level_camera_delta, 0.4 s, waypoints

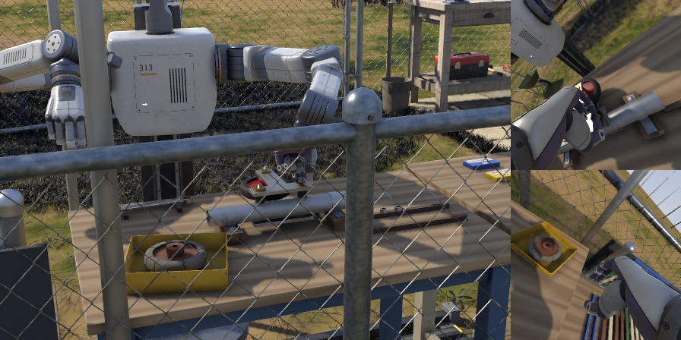R -373 428 1438, 0 100 0, 17 0 -99, 45, tips 15 17 124, 24 76 126, 6 77 125, -10 40 66, -21 39 59. L 91 550 1553, -1 100 -1, 38 -1 -93, 5, tips 18 -33 106, 18 -60 107, 7 -45 63, -10 -42 56, -22 -42 51. Base. Camera 651, -1 31 95, 100 2 0

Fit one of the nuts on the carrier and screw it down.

R500500500500498500499t500500500i500500500m500500500r500500499l500500499 L501500501501557499495t500496497i501507497m500500500r500500500l501501501 B500500500
